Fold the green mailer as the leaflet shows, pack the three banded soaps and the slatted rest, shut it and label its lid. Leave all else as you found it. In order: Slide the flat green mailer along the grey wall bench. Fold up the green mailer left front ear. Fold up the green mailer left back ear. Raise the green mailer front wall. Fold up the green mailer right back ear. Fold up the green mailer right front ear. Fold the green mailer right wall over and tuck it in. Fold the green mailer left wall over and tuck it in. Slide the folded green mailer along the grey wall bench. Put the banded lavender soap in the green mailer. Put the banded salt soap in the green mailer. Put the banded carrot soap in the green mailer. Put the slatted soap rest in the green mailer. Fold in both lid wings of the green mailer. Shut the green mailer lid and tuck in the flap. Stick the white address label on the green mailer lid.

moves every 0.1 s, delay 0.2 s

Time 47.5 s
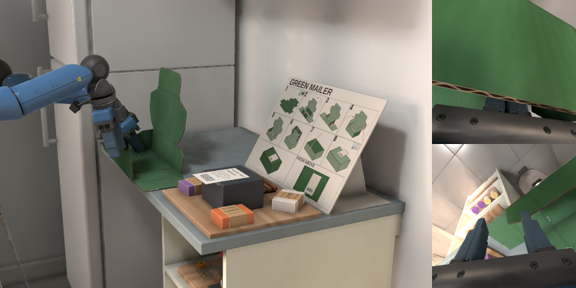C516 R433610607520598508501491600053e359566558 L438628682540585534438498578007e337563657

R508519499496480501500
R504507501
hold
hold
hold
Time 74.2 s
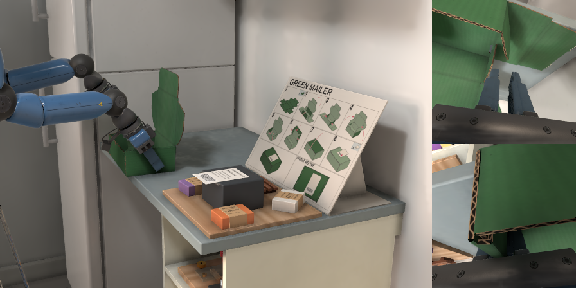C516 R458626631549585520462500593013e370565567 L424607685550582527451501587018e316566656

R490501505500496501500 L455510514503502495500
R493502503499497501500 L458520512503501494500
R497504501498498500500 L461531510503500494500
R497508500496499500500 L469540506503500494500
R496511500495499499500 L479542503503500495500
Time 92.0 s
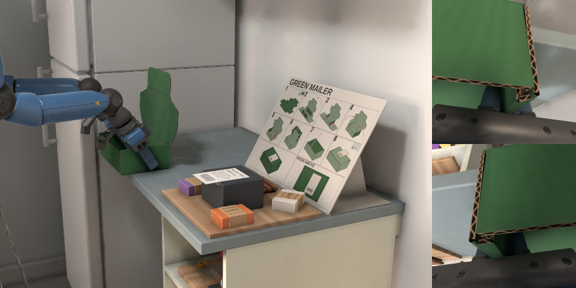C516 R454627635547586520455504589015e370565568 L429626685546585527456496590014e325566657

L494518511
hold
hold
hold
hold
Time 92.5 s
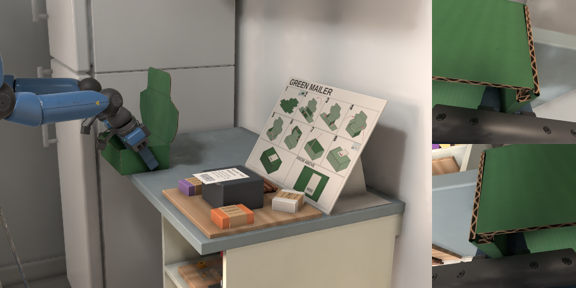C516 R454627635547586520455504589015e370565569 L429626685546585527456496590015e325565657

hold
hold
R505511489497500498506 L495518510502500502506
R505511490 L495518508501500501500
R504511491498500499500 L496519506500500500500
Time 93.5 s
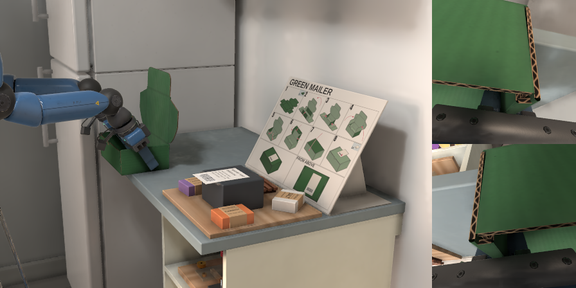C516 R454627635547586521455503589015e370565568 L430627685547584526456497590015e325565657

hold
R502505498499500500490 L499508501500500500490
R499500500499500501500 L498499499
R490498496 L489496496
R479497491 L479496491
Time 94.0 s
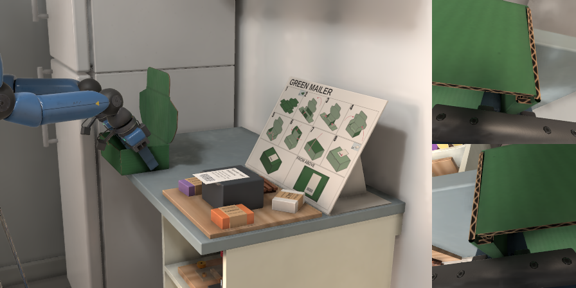C516 R454627635546586521455502589014e370565568 L430627685547585525456498590014e325566657

R472496487 L472496488501501499500
R472496488 L473496490
R484498493499500500500 L484498494501501500500
R496501498499500501500
hold
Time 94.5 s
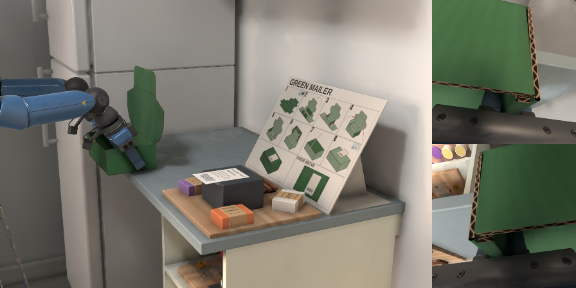C516 R443625631546586521456502590013e362566561 L419625680547585525456498590013e313566655

hold
hold
hold
R498499499 L497499500
R497499498 L497499500
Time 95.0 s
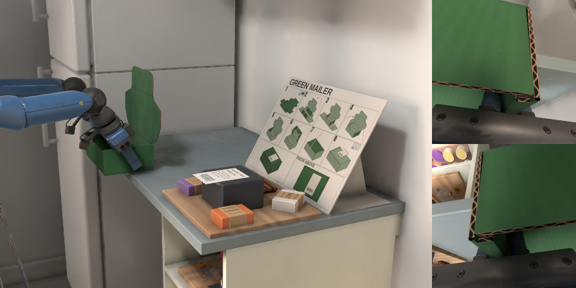C516 R443626630546586521456501590013e361566560 L419625680547585525456498590013e312566655

R497499498 L498499500
L499500500
R500500499
hold
hold
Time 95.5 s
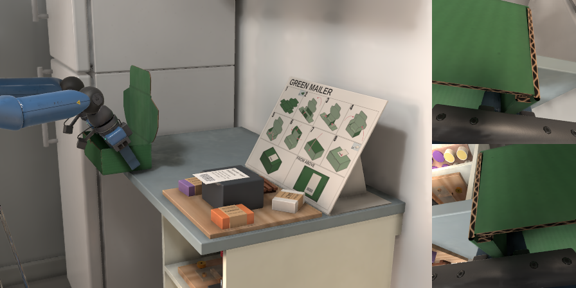C516 R441625630546586521456501590013e360566559 L418625680547585525456498590013e311566655

B501499500
B506497500
R500500499 B514494500
B522490500
B528487500
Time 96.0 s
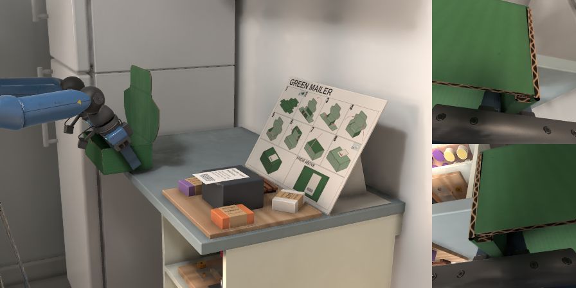C516 R443625630546586521456502590013e362566559 L419624680547585525456498590013e312566655

B532485500
B534485499
B533485499
B530487500
B525489500
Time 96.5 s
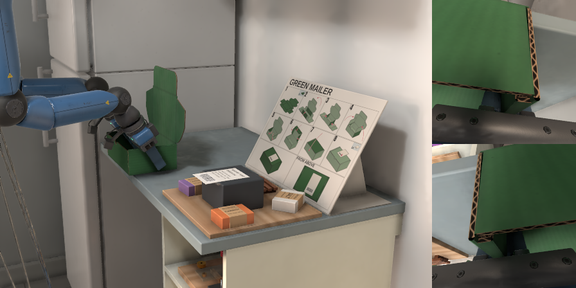C516 R462625630546586521456501590013e379566559 L438625680547585524457498590013e329566655

B519491500
B512494500
hold
hold
hold
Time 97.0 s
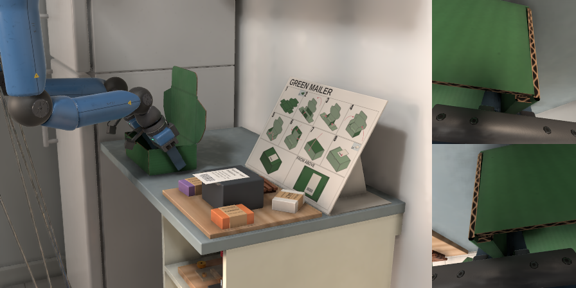C516 R475626630546587521456501590013e393566560 L451625680547585524457498590013e344566656

hold
hold
hold
hold
hold
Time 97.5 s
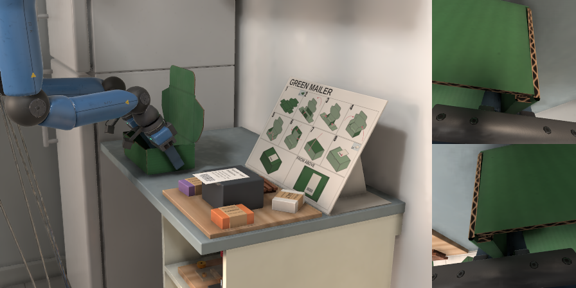C516 R473625630546586521456502590013e392566559 L449625680547585524457498590013e343566656

hold
R499500500500500500500 L499500500500500500500
R500503500500500499500 L499503500501500500500
R501506499499500498517 L500506501502500500517
R500505499499500499500 L500505500
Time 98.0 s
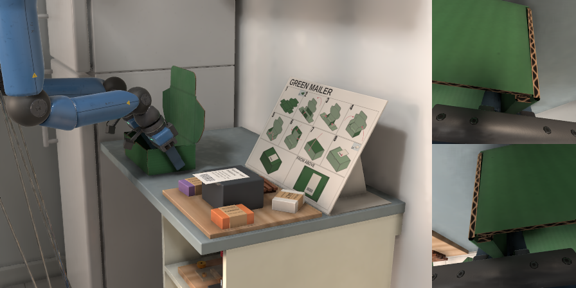C516 R474626630546586521456501590013e393566560 L450625680547585524457498590013e344566656

hold
hold
hold
hold
L500501500
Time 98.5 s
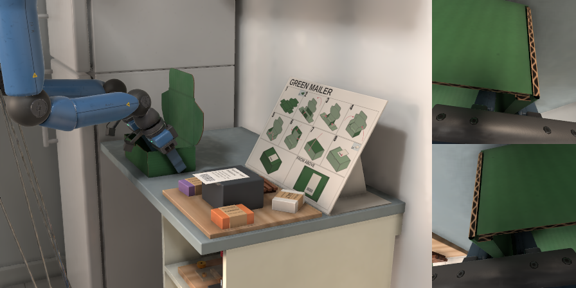C516 R474627630546586521456502590030e393566560 L450626680547585525457498590030e344566656

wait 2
R500481500 L500482500
R500462500 L500462500
R500455500 L500455500
R501457496 L497457500500500499500
R507465479499499503500 L486465505501500497500
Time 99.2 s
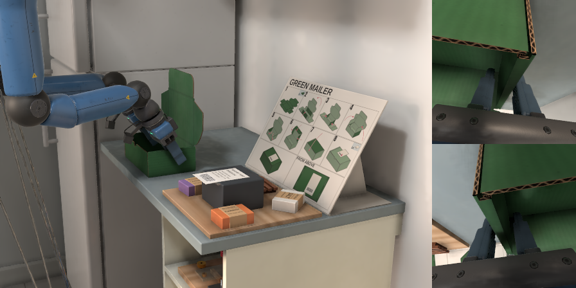C516 R474619630547586520456502590030e392566559 L450618680547585525457497590030e343566656

R513475460497498507540 L474475510502500495500
R514485452496497508540 L469480512501500494500
R513492450497497508540 L468480512501500494500
R512499448497498507536 L468480512502500495500
R511504448497499505500 L471481511502500495500
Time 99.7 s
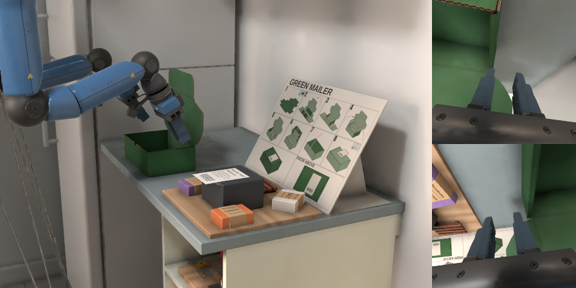C516 R478602615539590519453502588036e392566559 L440600684553581526457499590030e332565653

R510510447497499505500 L482488507
R508513450497499505500
R506510470498499503500
R503504491499500501500 L501501500500500500500
hold
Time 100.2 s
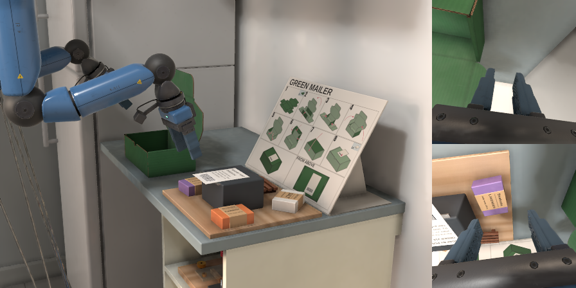C516 R483604587528595516450500587072e392566558 L428593688558577528457500590030e320562647

R499500500
hold
L500500500
R501500500 L501500501
R502501501 L502501501
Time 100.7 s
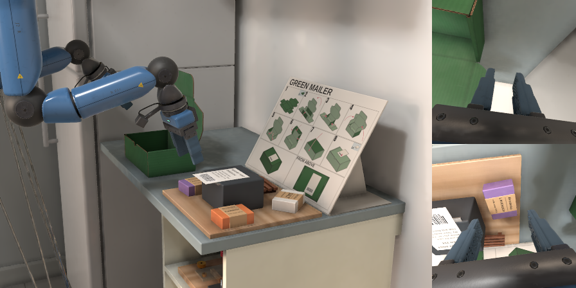C516 R484605584527595515450500587072e392566559 L428593688558577528457500590030e319562648

hold
hold
hold
R506520503
R511541506
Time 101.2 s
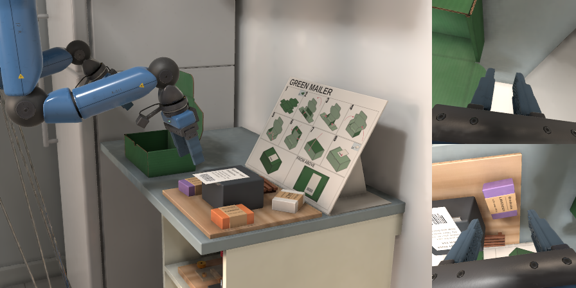C516 R485606585527595515450500587072e392566559 L429593688558577528457500590030e320562648

R508545505
R503538502
R500522500
hold
hold
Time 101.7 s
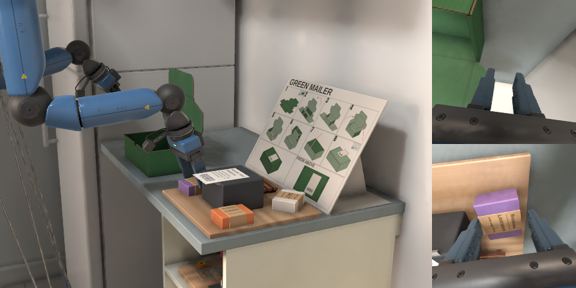C516 R488624586527595515450500587072e394566559 L429593688558577528457500590030e320562648

R500499500500500500481
hold
hold
hold
hold
